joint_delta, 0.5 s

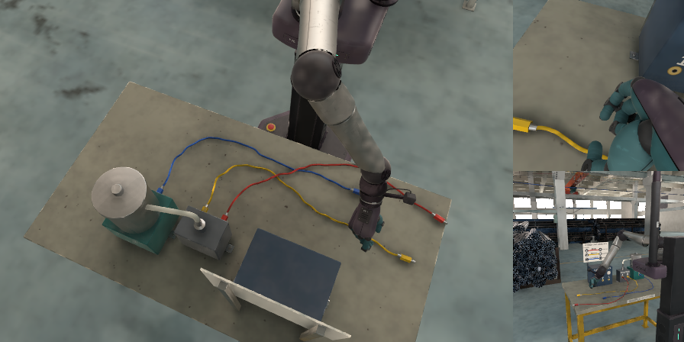R joints -17 82 33 87 43 -39 -17, 504 384 61, -2 41 -91, 98 -16 -10, 16, tips 17 25 106, 17 68 107, 7 44 74, -10 40 66, -21 39 60. Torso joints 928. Base. Camera 904 217 1209, -37 -19 -91, -40 91 -3

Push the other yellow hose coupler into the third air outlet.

R427545498381541575403501t500500500i500500500m500500499r500500500l500500500 T502 B500500500
